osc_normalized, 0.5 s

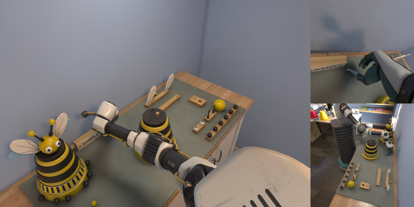R 383 -769 84, 3 0 -100, 15 -99 1, 22, tips 15 28 124, 24 65 125, 6 65 125, -10 40 66, -22 39 59. Base. Camera 125 81 928, 1 -77 -63, -100 -1 -1

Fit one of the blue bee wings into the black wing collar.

[0.003, 0.004, -0.211, 0.014, -0.005, 0.000, 0.54, 0.000, 0.000, 0.000, 0.000, 0.000, 0.000, 0.000, 0.000, 0.000, 0.000, 0.000, 0.000, 0.000, 0.000, 0.000, 0.000, 0.000, 0.000]
